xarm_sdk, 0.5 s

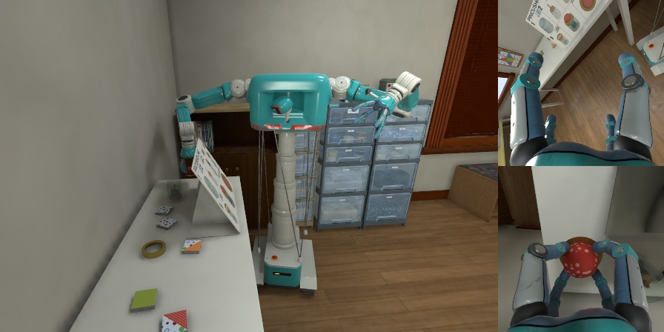R 364 -480 83, 0 0 -100, 89 -45 0, 47, tips 0 -31 123, 30 0 122, 0 30 122, -30 0 123. L 484 302 358, 26 -69 -67, -96 -27 -10, 126, tips 0 73 123, 73 0 123, 0 -73 123, -73 0 123. Base. Camera 1549 1 562, -93 -14 -35, -14 99 -2
right.set_servo_cartesian([363.8, -480.0, 83.1, -179.9, 0.0, 63.1])
right.set_gripper_position(319)
right.move_thumb(0.0, -31.0, 122.9)
right.move_index(30.3, 0.0, 122.4)
right.move_middle(0.0, 29.7, 122.4)
right.move_ring(-30.4, 0.0, 122.6)
left.set_servo_cartesian([484.2, 301.8, 358.3, -171.7, -47.4, -80.4])
left.set_gripper_position(850)
left.move_thumb(0.0, 72.7, 123.1)
left.move_index(72.8, 0.0, 123.1)
left.move_middle(0.0, -72.8, 123.1)
left.move_ring(-72.8, 0.0, 123.1)
base.move(0.0, 0.0, 0.0)

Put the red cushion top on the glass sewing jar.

right.set_servo_cartesian([456.0, -530.3, 126.3, -180.0, -0.1, 63.1])
right.set_gripper_position(219)
right.move_thumb(0.0, -20.3, 119.9)
right.move_index(15.2, 0.0, 117.8)
right.move_middle(0.0, 14.7, 117.7)
right.move_ring(-14.4, 0.0, 117.9)
left.set_servo_cartesian([484.2, 301.9, 358.2, -171.8, -47.3, -80.3])
base.move(0.2, 0.0, 0.0)
